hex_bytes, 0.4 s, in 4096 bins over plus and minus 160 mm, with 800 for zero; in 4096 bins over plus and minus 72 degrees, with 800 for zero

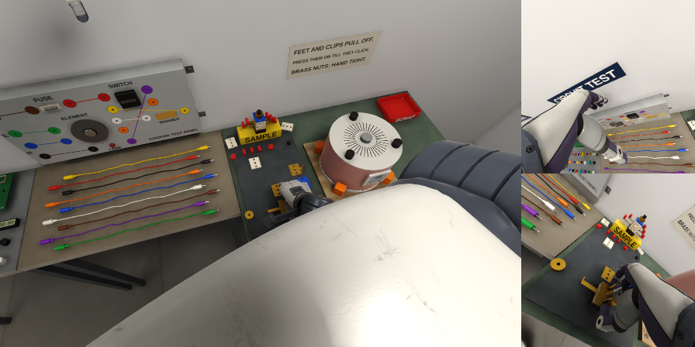R 78 702 289, 0 100 0, -28 0 96, 23, tips 17 21 107, 17 73 108, 6 45 62, -10 42 56, -22 42 51. L -292 200 429, 0 100 0, 56 0 -83, 96, tips 15 12 123, 21 -106 124, 4 -106 125, -13 -107 122, -28 -104 102. Base. Head -34 60. Camera 1521, 0 87 50, 100 0 0

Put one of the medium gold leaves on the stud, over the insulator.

800800800800800800B6F7F772A83B7E78E18478008008007FD8037FE800800800800800800800800800000800800800800800800800800800800800800800800800800800800800800
